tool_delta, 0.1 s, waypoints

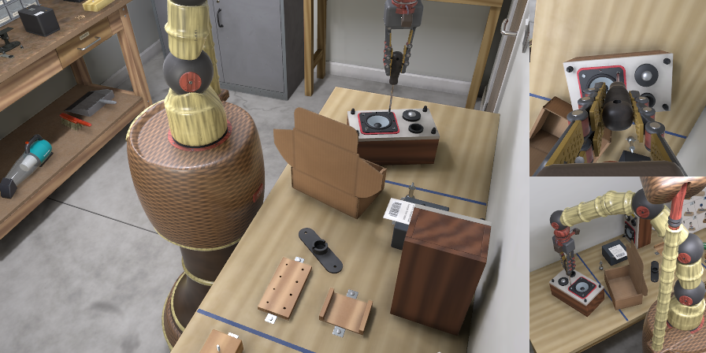R 325 661 1191, -1 100 -1, 100 1 -8, 29. Base. Camera 935, -5 66 75, 100 7 0

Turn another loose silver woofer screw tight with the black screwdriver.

R500500500500500454492 B501501499
